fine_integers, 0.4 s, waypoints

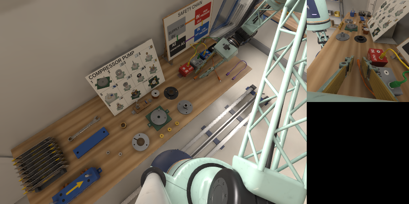R 681 172 50, -67 42 -61, 53 85 0, 34. Base. Camera 34 235 840, 37 17 -92, 41 -91 0
68139,17187,4970,-6154,-21645,-3070,3403,0,0,0

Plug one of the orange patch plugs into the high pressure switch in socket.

67764,17860,5503,-6091,-21637,-2995,3402,62,-21,-6
